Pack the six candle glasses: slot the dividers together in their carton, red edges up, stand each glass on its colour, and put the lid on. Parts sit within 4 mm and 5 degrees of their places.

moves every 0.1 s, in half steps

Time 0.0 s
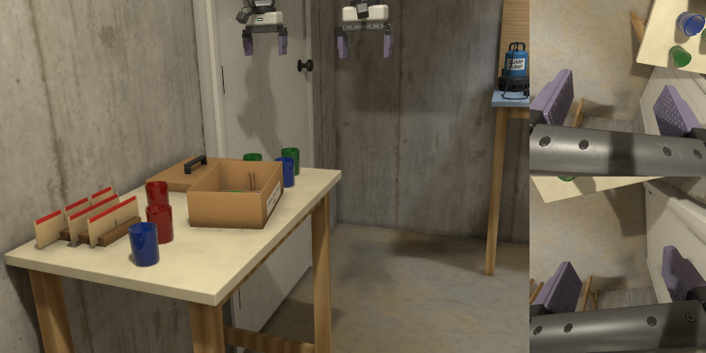C517 R500528634500600500409500541094e499475716 L558527566500600500409500541094e639477578

R500500500500500500471 L500500500500500500460
R511498491 L513500499500510500460
R527498477 L534498497500528500460
R547496459 L559496492500544500460
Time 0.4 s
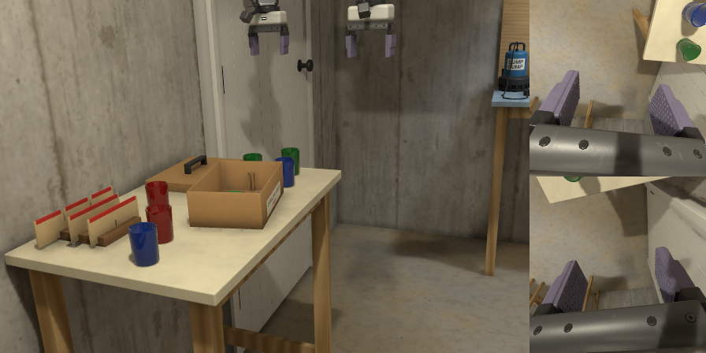C517 R504527631500600500409500541075e500476714 L563527566500600500416500554077e642477577

R561494447 L574496490500558500460
R569494439 L582496490500566500460
R574494438 L586496489500568500460
R572494437 L584494491500568500468
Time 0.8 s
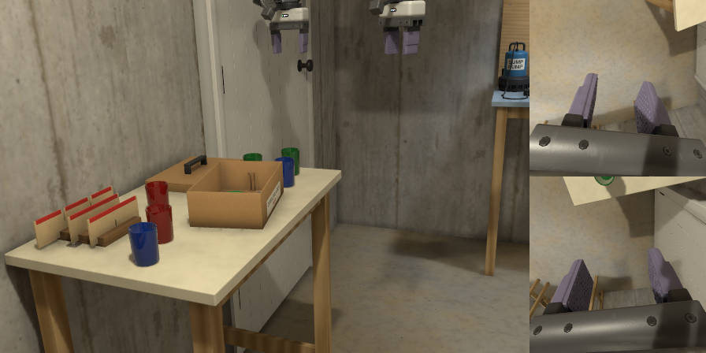C517 R519526618500600500409500542065e507485701 L581526564500600500451500587041e660473571

R572494437 L584494491501568498500
R572492437 L582494488501568498500
R571492439 L584496489500568500500
R560494449 L584496491502568501500e578452481
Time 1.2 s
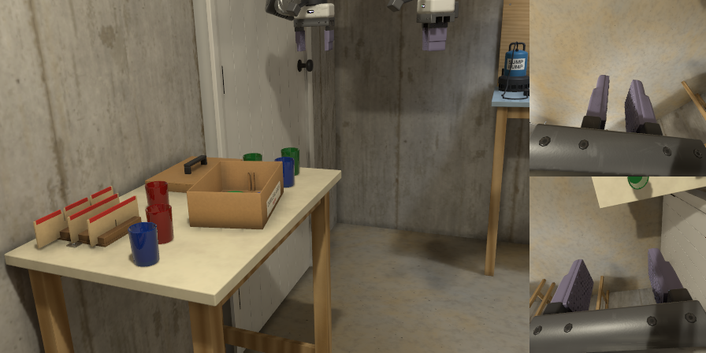C517 R534525605500600500409500541065e516491685 L599525561500600500500500600022e677465566

R546496461 L584496491500568500500
R526498476 L571496491500560500500
L555498495501546498500
R500500500 L532498497500528500500
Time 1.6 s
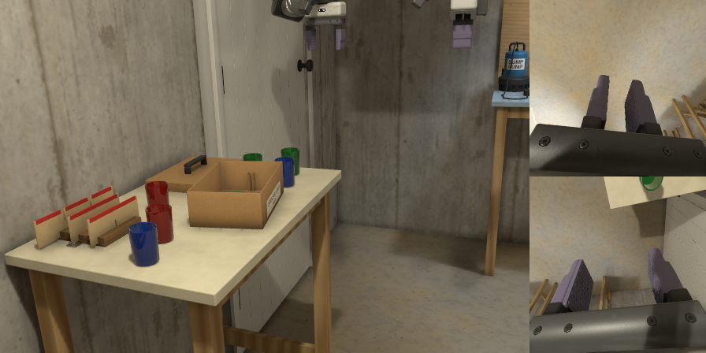C517 R539524601500600500409500542065e521493679 L613524560500600500539500592022e691456564

L513500499500512500500
hold
hold
hold
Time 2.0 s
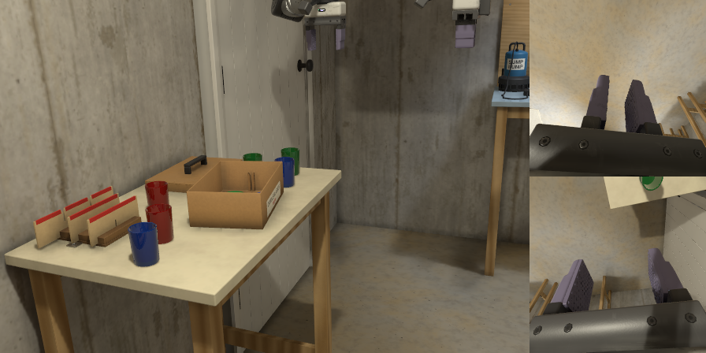C517 R539524601500600500409500542065e521493679 L614524560500600500542500591022e692455564

B501500498
B504500493
B508500487
B513500480
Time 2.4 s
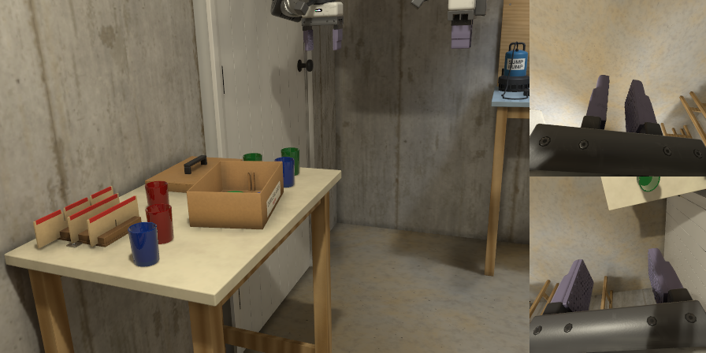C517 R536524600500600500410500544065e520493679 L610524558500600500544500590022e689455561

B517500473
B522501466
B526502460
L500498498 B531503454
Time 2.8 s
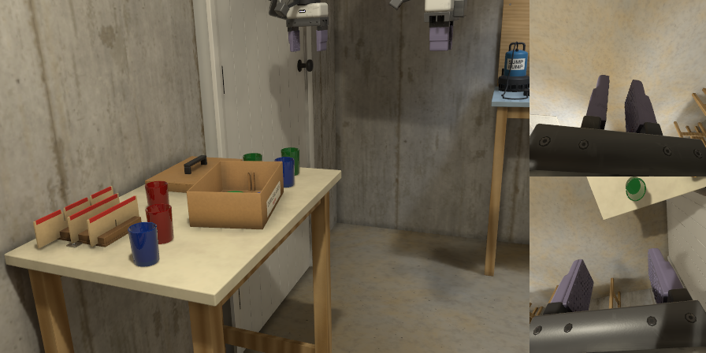C517 R526524599500600500415500553065e518493679 L594524549500600500553500585022e675455545

B535504449
B539506444
B543509439
B548512434
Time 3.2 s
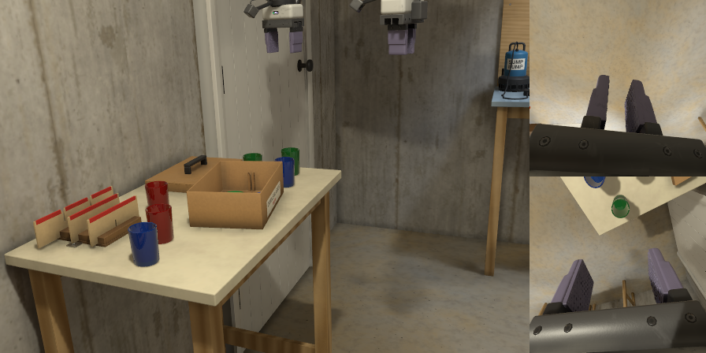C517 R510524597500600500426500567065e516493678 L568524536500600500567500574022e648455519

B551515430
B554519426
B556523423
B558528420
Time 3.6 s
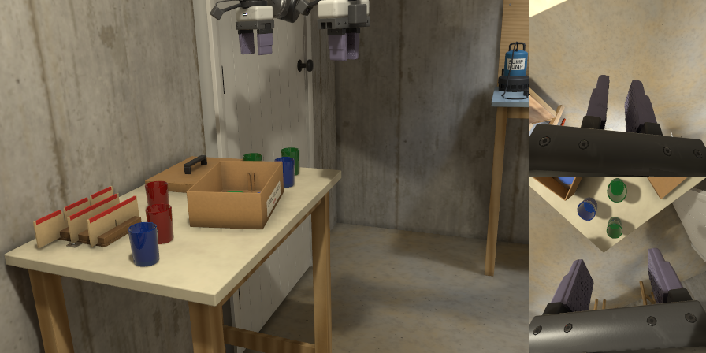C517 R492524594500600500443500582065e516493672 L535524521500600500582500557022e610455488

B558533418
B557537417
B556541416
B554544415
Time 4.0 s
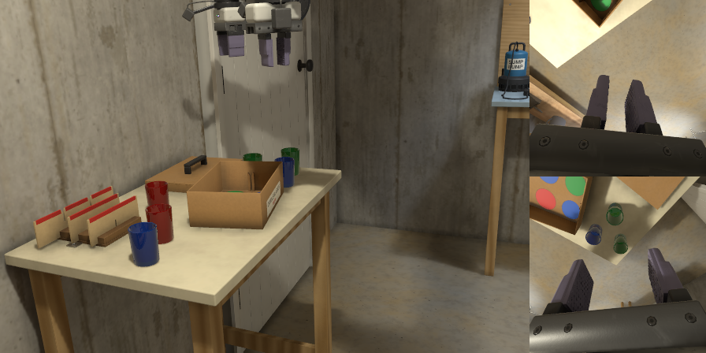C517 R477524591500600500466500594065e519493661 L500524509500600500594500535022e564455459

B550548415
B546551416
B542552417
B538552419
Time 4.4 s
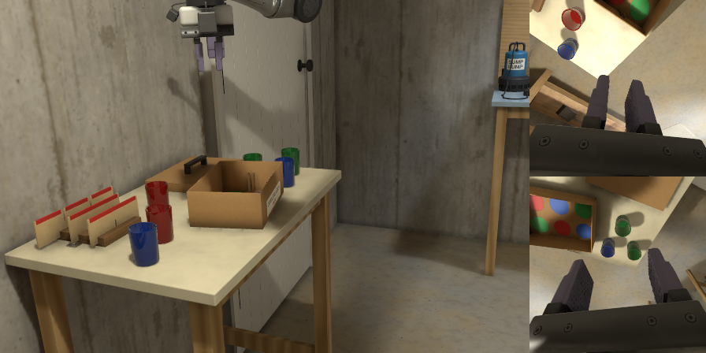C517 R468524588500600500490500600065e526493645 L470524503500600500600500510022e519455439

B532552421
B527551424
B523549427
B518546430
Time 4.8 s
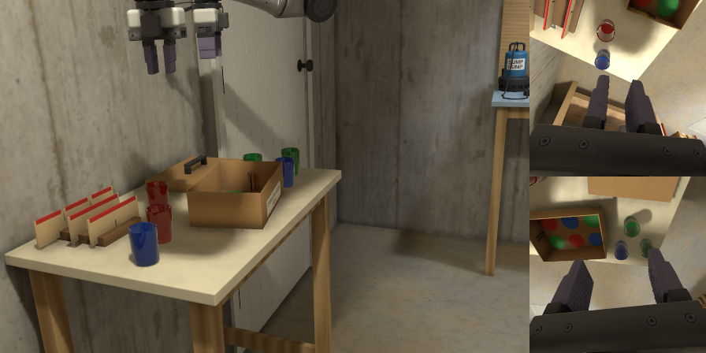C517 R466524586500600500513500599065e535493628 L449524502500600500599500487022e480455429

B514543434
B511540439
B508536445
B506531450
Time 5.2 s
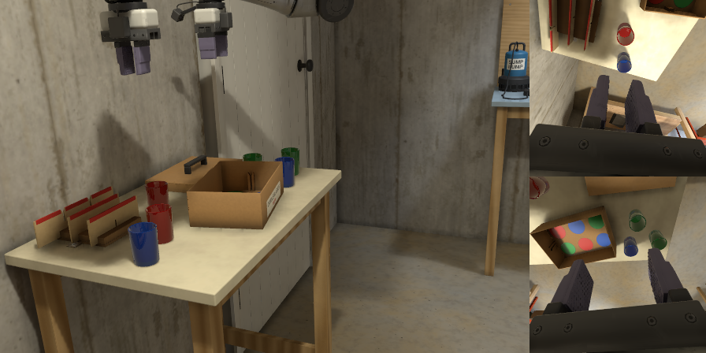C517 R469524584500600500531500595065e544493613 L437524505500600500595500470022e453455427

B504527456
B502523462
B501519468
B500514474
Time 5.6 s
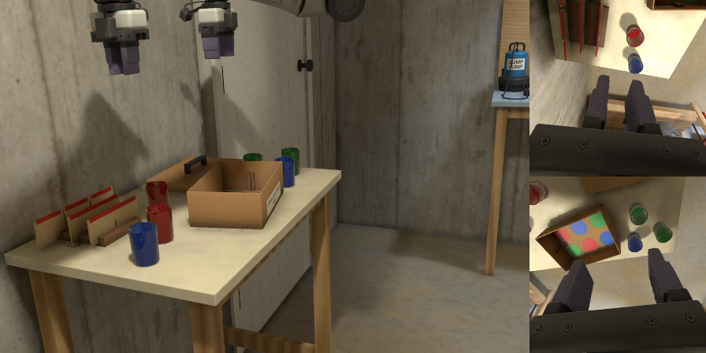C517 R472524583500600500541500591065e550493603 L432524508500600500591500459022e437455430

B500510481
B500507488
B500504494
hold
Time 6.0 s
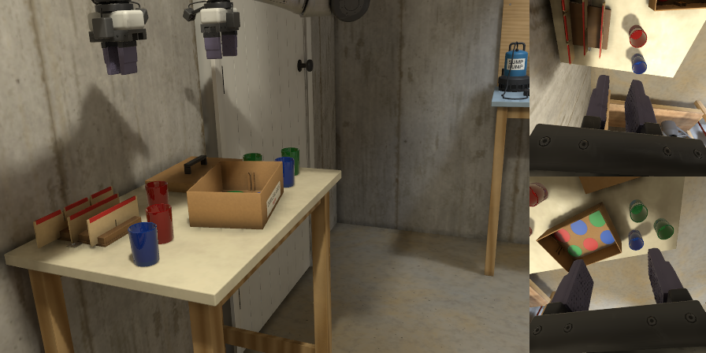C517 R473524583500600500544500590065e552493599 L431524509500600500590500456022e433455431

hold
hold
hold
hold
R500502500 L500502500
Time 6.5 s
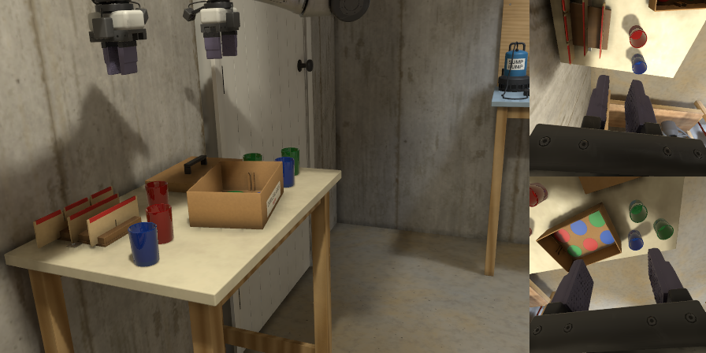C517 R473524583500600500544500590065e552493600 L431524509500600500590500456022e433455431

R500510500e500510500 L500510500e500510500
R500524500e500524500 L500524500e500524500
R500536500e500536500 L502536500e500536500
R500546500e502540500 L500546500e502542500
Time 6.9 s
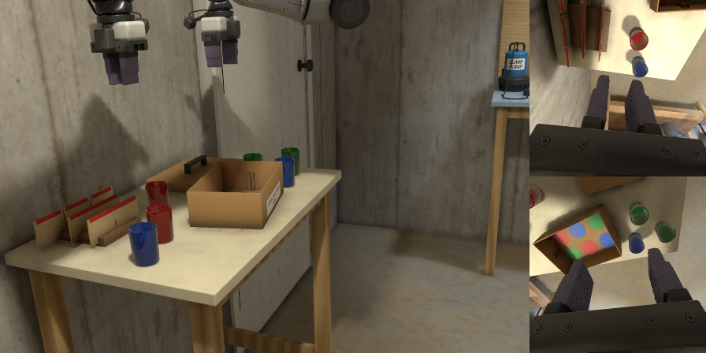C517 R473530583500600500544500590065e552497599 L431530509500600500590500456022e433460431

R500550500e502542499 L500550500e502544500
R500548500e502542499 L500548500e502544500
R500542500e500542500 L500542500e500542500
R500540500e500542500 L500540500e500542500
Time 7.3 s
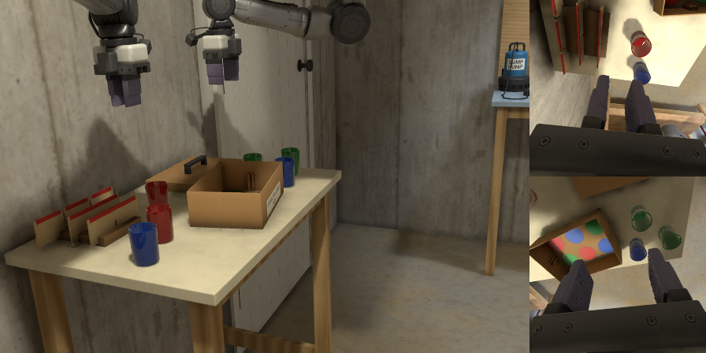C517 R473541583500600500544500590065e552506599 L431540509500600500590500456022e433469431

R500540500e500542500 L500540500e500542500
R500540500e500542500 L500540500e500540500
R500540500e500542500 L500540500e500540500
R500540500e500542500 L500542500e500540500
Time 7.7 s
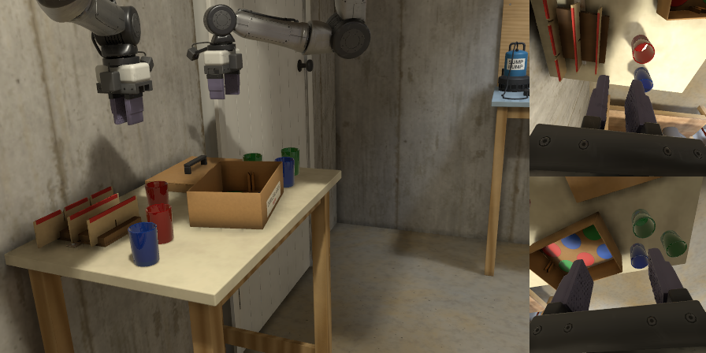C517 R473549583500600500544500590065e552515599 L431549509500600500590500456022e433478431

R500540500e500542500 L500540500e500540500
R500540500e500542500 L500540500e500540500
R500540500e500542502 L500540500e500542500
R500534500e498542501 L500534500e499540498
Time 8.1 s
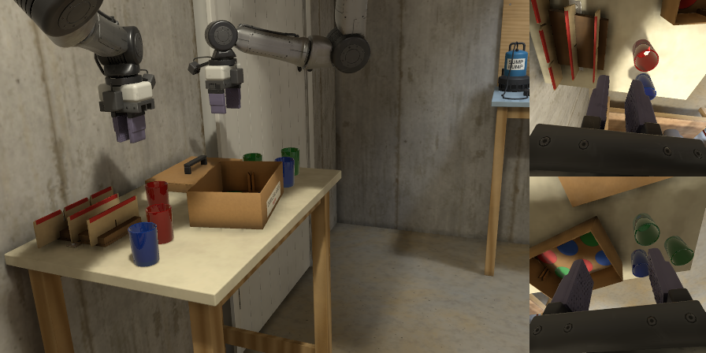C517 R473558583500600500544500590065e552524599 L431558509500600500590500456022e433487431

R500524500e498536501 L500522500e499530498
L498510500
hold
hold
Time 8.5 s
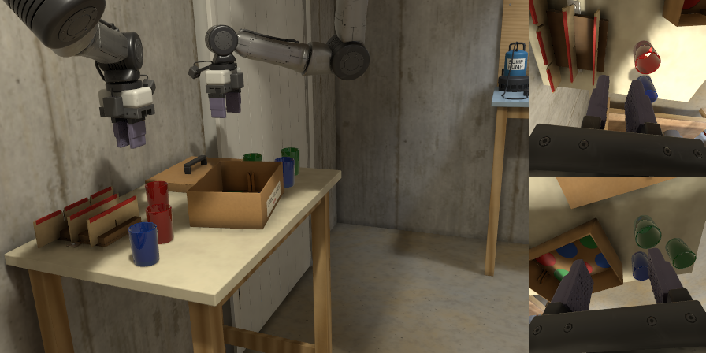C517 R473560583500600500544500590065e552529599 L430560509500600500590500456022e433491431

L502502500
hold
R502500500500498500500 L498502501
R513500507499482504500 L480514505
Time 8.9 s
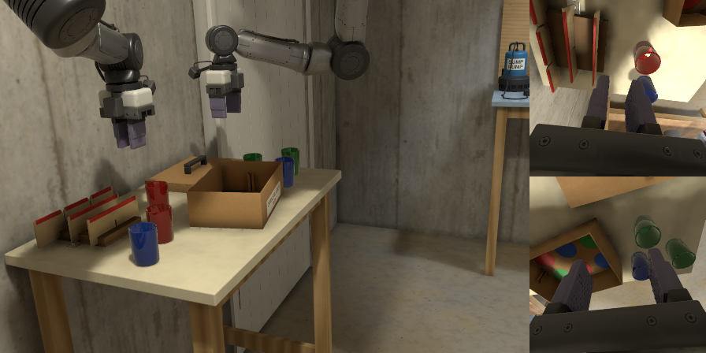C517 R474560583500600500542500591065e552529600 L430561509500600500590500456022e433491431

R525498517498464508500 L461528508
R539496526495448511500 L441542514500498500500
R546494530495438513500 L423550517
R550494531495432513500 L417554518500498500500
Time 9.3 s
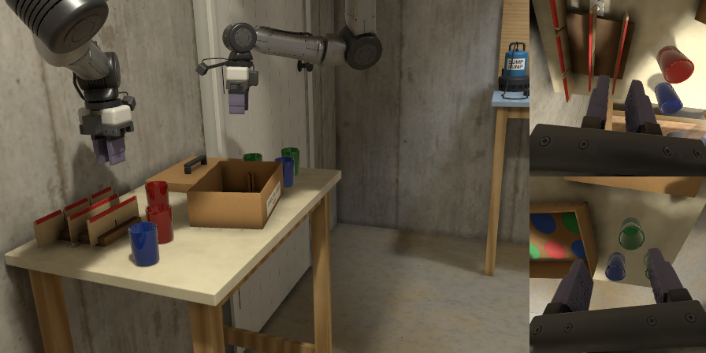C517 R482559589492600495502505600065e562523611 L416570513500600500590500457022e432493437

R550494531495432513500 L417556518500498500500
R548494531494432515500 L419556516
R550494529494432515500 L423552517500498500500
R552494530494432515500 L436542515
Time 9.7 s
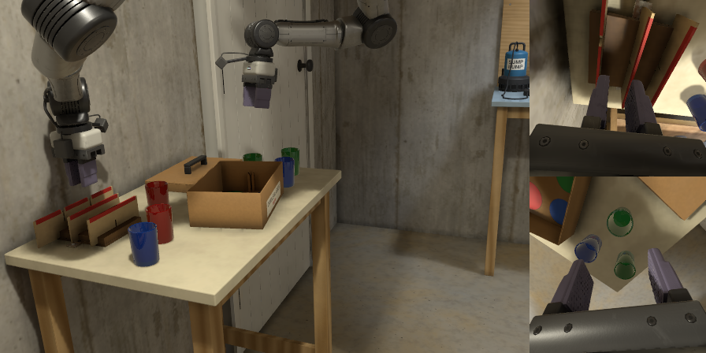C517 R493558595486598486452506587065e575511627 L399582516501600500591499458022e431497450

R550494531494432515500 L454530511
R550494529495432513500 L476516504
R550494529495434513500
R542496523495444511500
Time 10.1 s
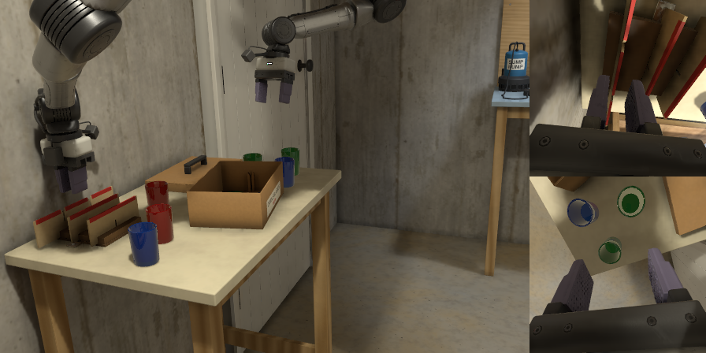C517 R504556602486596475416502554065e584494640 L395584517501600500591500459022e431498456

R530496518498460508500
R514498508499478506500
hold
R500500500
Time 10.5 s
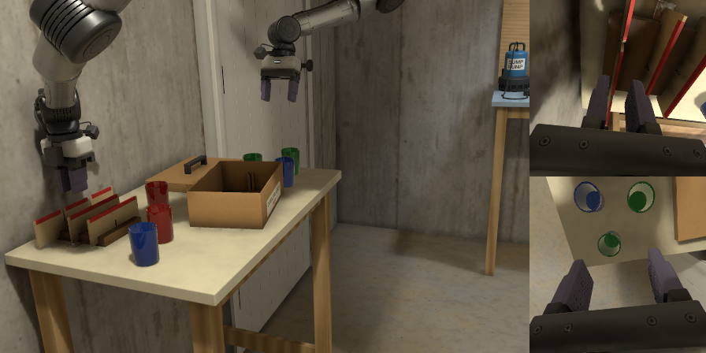C517 R507556603487595472409499541065e586488644 L395585517500600500591500459022e431498456

hold
hold
hold
L498528501
L498554501
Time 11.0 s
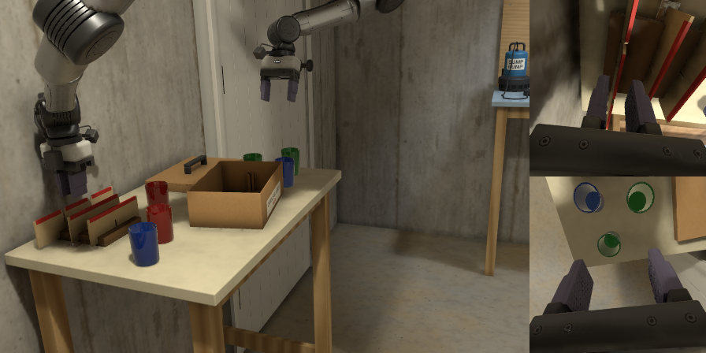C517 R507556603487595472409499541065e586488644 L394589517500600500591500459022e431499457

L501556502502498500500
L500540502501498502478
L498522500
L500510500
